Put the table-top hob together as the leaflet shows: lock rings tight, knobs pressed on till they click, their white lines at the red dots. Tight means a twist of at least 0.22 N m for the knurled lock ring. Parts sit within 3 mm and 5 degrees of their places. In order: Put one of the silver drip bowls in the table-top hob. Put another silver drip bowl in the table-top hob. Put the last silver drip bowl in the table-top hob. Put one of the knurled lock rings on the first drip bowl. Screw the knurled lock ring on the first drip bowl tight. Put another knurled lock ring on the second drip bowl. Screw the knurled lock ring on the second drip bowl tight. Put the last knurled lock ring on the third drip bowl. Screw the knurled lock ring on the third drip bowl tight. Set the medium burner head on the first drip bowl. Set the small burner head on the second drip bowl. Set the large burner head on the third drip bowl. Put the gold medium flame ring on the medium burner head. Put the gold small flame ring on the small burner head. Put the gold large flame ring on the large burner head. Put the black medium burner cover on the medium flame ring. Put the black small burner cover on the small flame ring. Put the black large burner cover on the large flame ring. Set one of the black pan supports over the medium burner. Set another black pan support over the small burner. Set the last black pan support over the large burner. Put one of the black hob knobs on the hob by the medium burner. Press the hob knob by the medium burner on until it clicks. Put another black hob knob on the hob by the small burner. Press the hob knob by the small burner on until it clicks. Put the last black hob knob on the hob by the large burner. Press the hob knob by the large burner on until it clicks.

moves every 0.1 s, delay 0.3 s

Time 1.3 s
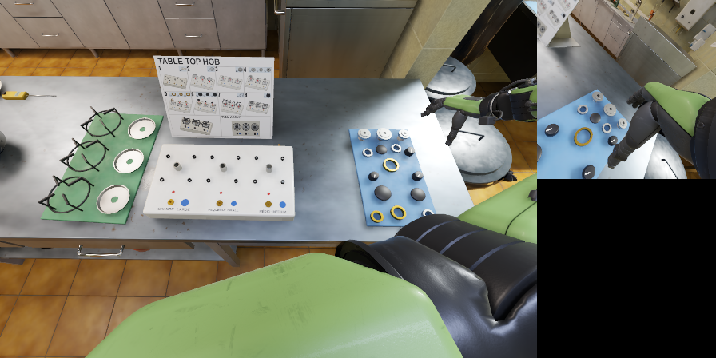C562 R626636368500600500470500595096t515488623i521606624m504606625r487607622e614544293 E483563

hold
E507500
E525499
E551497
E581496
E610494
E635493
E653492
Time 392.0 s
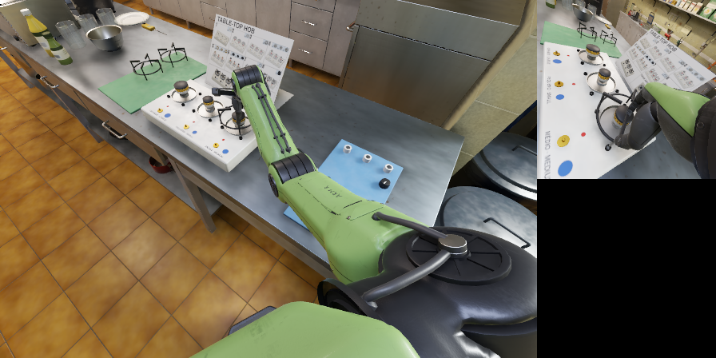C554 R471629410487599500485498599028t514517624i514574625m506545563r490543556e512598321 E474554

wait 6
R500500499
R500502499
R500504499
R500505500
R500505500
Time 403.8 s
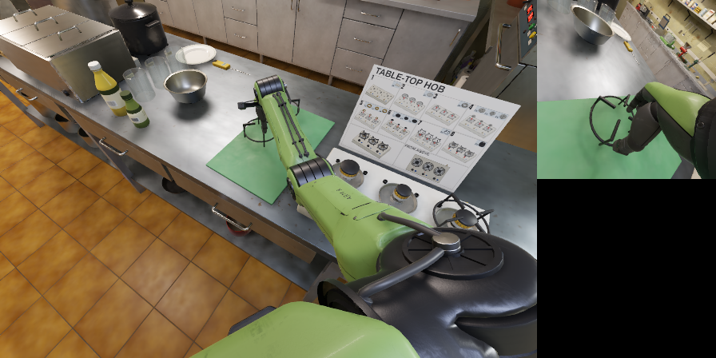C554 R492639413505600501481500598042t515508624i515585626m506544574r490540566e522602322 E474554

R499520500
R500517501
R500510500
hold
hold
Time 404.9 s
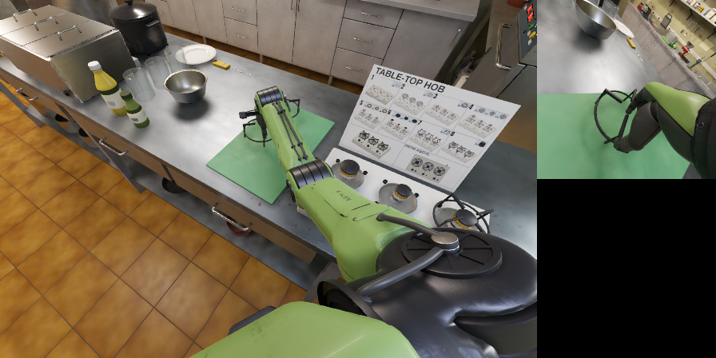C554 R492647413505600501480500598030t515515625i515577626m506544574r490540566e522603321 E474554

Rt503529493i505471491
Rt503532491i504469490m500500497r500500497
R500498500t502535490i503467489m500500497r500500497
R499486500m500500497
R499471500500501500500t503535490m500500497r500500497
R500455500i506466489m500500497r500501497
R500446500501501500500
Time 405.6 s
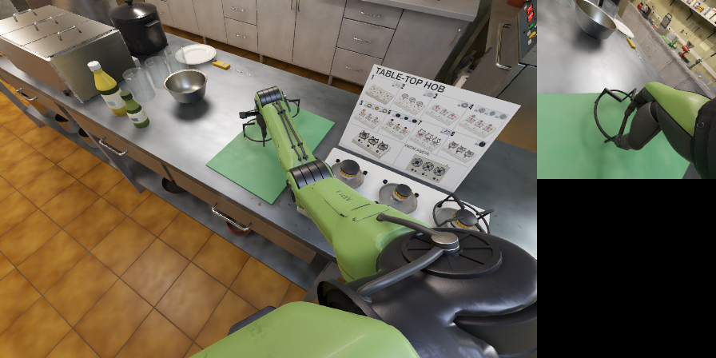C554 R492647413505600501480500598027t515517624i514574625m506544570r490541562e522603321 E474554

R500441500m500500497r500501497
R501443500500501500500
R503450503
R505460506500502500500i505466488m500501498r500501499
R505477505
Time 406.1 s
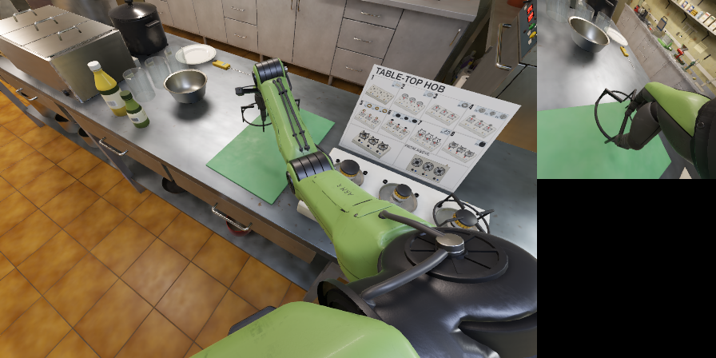C554 R492622413505600501481500598027t515517624i515574625m506544565r490542557e521596325 E474554

hold
hold
Rt508533490i498465487
hold
Rt510533490
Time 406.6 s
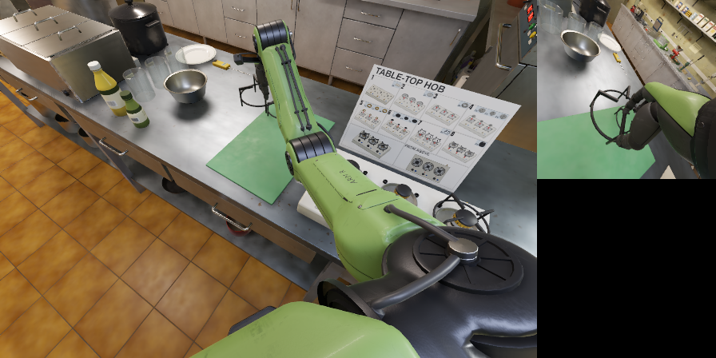C554 R493608415505600501483500599027t511518624i522574626m506545563r490543556e521590329 E474554

B499500502
B496500509
B492500520
R498498498 B488500530
Rt506534490 B484499539
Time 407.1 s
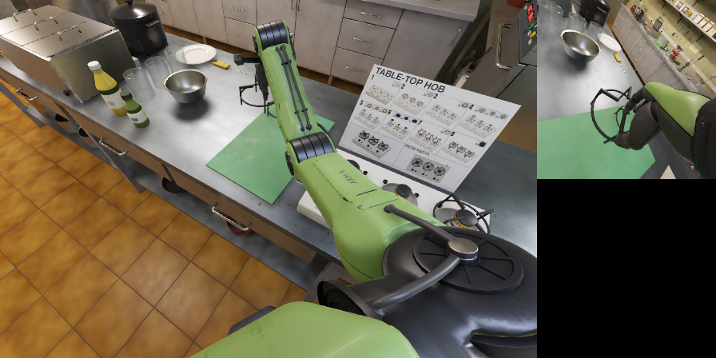C554 R494608415505600501483500599027t516517624i521574626m506545563r490543556e520590328 E474554

B481499548
R499498499 B478499555
B474499562
B472498569
R499498498 B470498574
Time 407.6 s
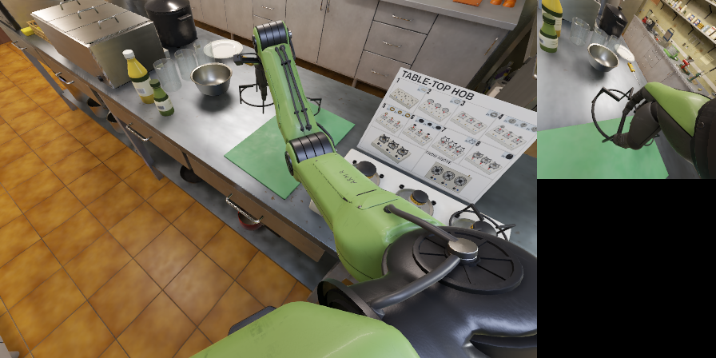C554 R493608415505600501483500599028t519517624i521574626m506545563r490543556e519590328 E474554

R498498499501499500500 B469498577
B468498579
B468498582
B468497581
R500499499 B469497579
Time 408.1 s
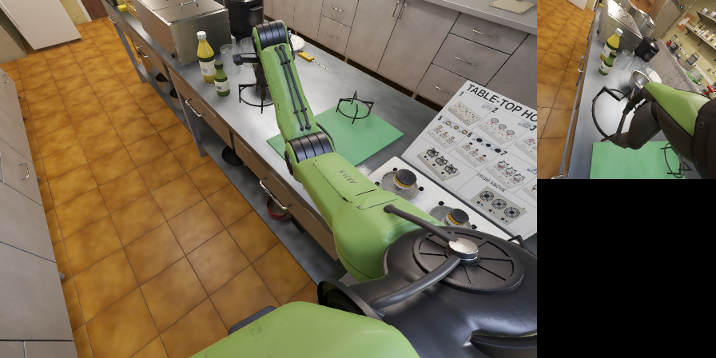C554 R493608415505600501482500598028t520517624i521574626m506545563r490543556e518590328 E474554

B470498575
B472498568
B474498565
R501499500 B477498559
B480499550
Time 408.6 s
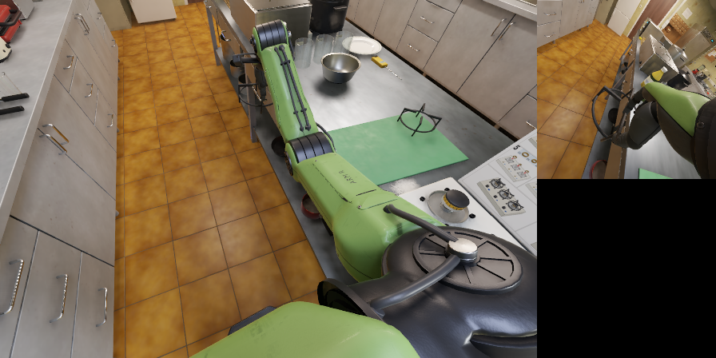C554 R493608415505600501482500598028t520517624i521574626m506545563r490543556e519590328 E474554

B484499540
R501500500 B488499532
B492499523
R501500501500501500500 B496499512
R501499501 B497499502
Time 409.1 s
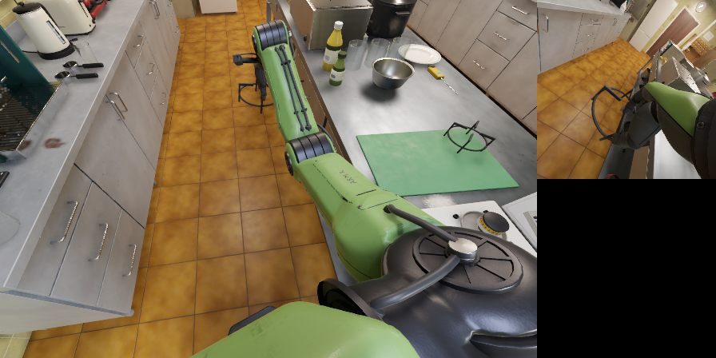C554 R493608415505600501482500598028t520517624i521574626m506545563r490543556e520591329 E474554

B492499491
B484500479
R502497497 B476500466
B469501454
R502497497 B462502444
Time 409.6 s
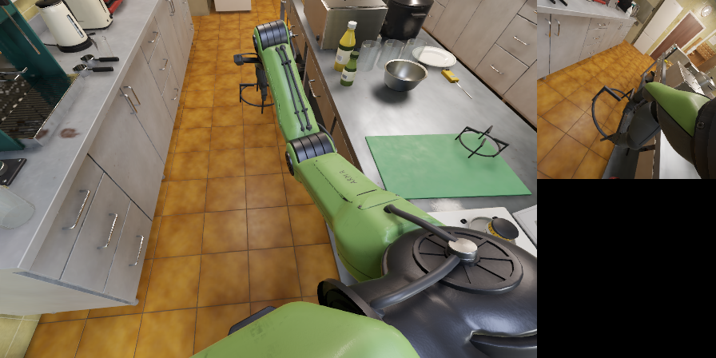C554 R494609415505600501483500599028t520517624i521574626m506545563r490543556e523590327 E474554

B455503434
R501498498 B450503429
B446504423
R501497497 B443505418
B440505415
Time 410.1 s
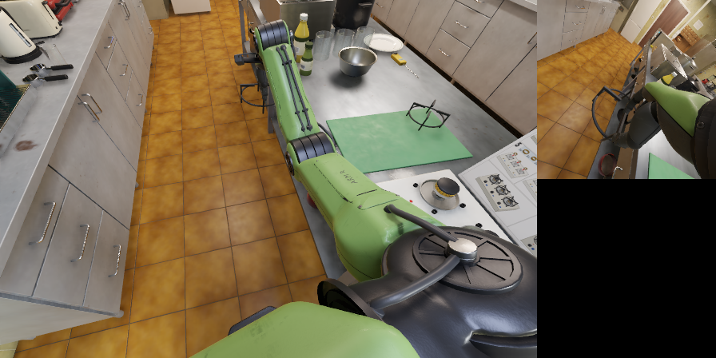C554 R494609415505600501483500599028t520517624i521574626m506545563r490543556e525590325 E474554

Rt504534490 B438506416
B438506417
B440506420
B443505424
B445505428
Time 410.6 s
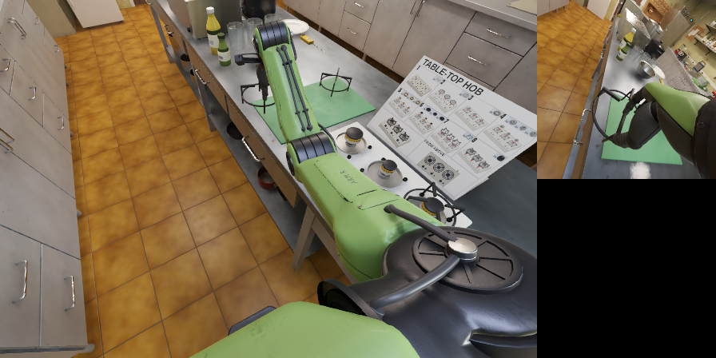C554 R494608415505600501483500599028t521517624i521574626m506545563r490543556e526591325 E474554

B449504435
R499499500 B455504443
R498499500 B462503451
B468503460
B475502471
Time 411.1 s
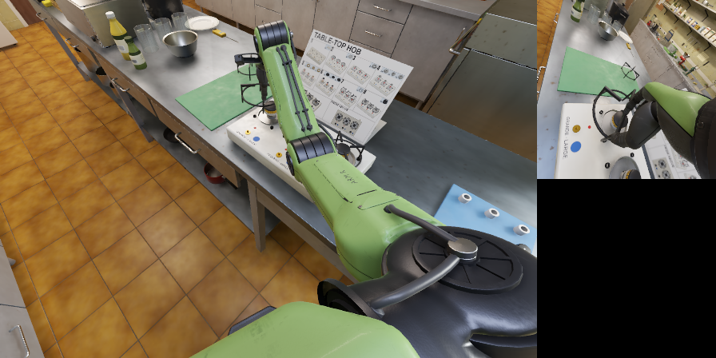C554 R494608415505600501483500599028t522517624i520574626m506545563r490543556e524591327 E474554

R498500501 B483502481
Rt500535490 B492501491
R497500501
hold
hold
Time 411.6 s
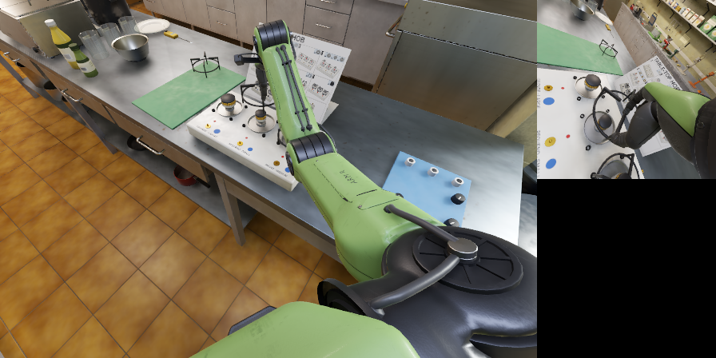C554 R493608415505600501483500599028t523517624i520574626m506545563r490543556e520590329 E474554

hold
hold
hold
hold
hold
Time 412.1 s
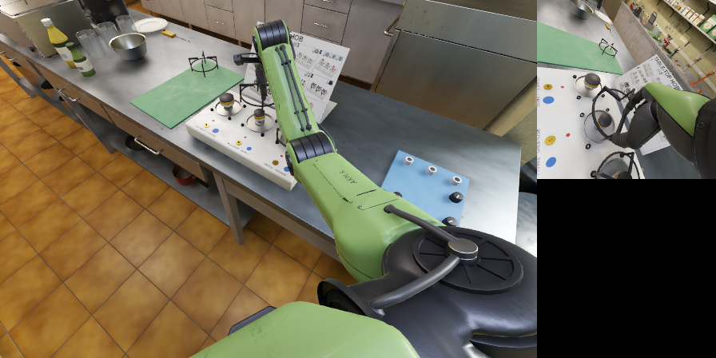C554 R493608415505600501483500599028t521517624i520574626m506545563r490543556e521590329 E474554

R500499500
hold
R499501499 B500500500
R496511499501499500500
R494522499502498500500
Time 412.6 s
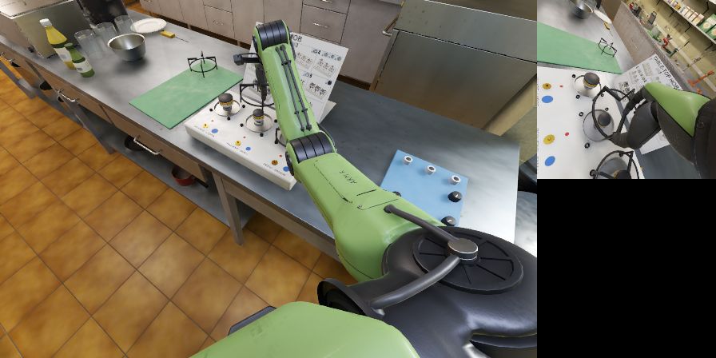C554 R494608415505600501483500599028t521517624i520574626m506545563r490543556e521590329 E474554

R494533500502498500500
R495539500502498500500
R497536499
R499527499501499500500
R500514499
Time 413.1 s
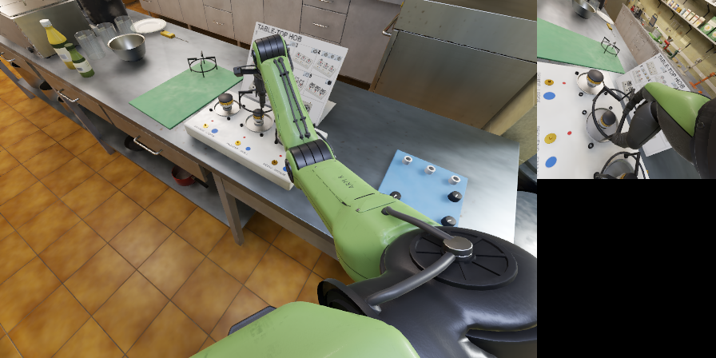C554 R492619415505600503481498598028t521517624i520574626m506545563r490543556e521596325 E474554

R500504499
hold
hold
hold
R500499500
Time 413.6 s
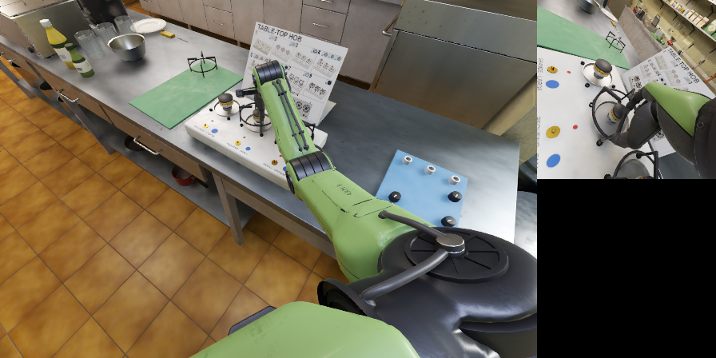C554 R491629415505600504479498598028t521517624i520574626m506545563r490543556e521599323 E474554

hold
hold
hold
hold
hold
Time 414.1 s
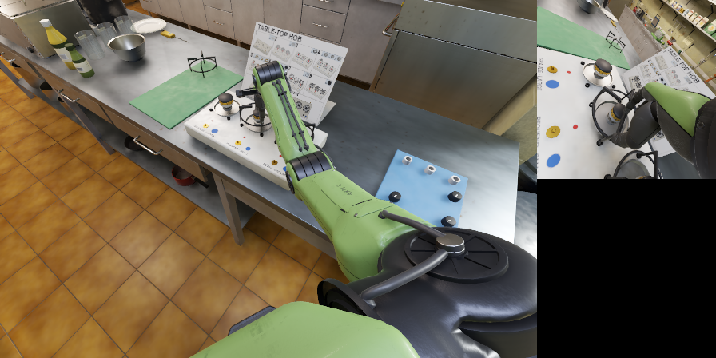C554 R491629415505600503479498598028t521517624i520574626m506545563r490543556e521599323 E474554

hold
hold
hold
hold
hold
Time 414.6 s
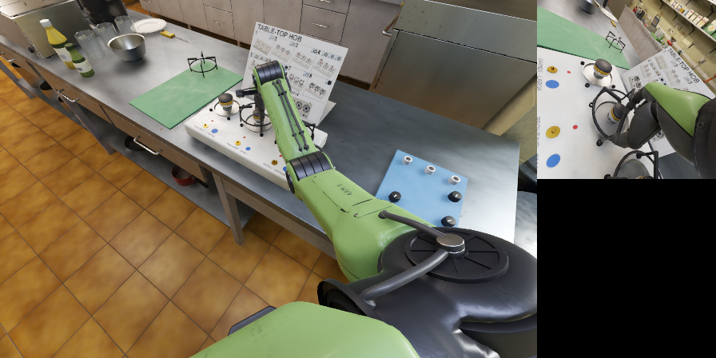C554 R491629415505600504479498598028t521517624i520574626m506545563r490543556e521599323 E474554

hold
hold
hold
hold
hold
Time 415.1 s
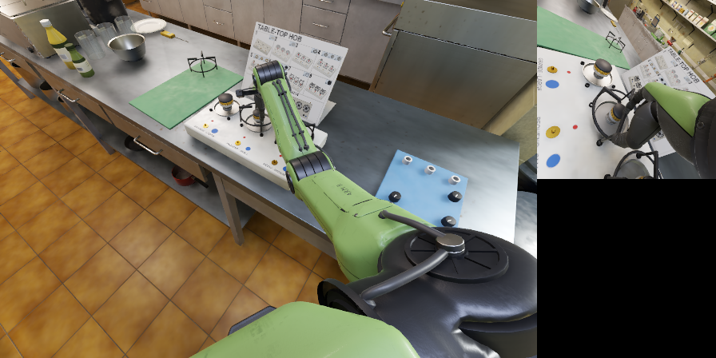C554 R491629415505600504479498598028t521517624i520574626m506545563r490543556e521599323 E474554

hold
hold
R499500500
R499502500501500501500
R499503500
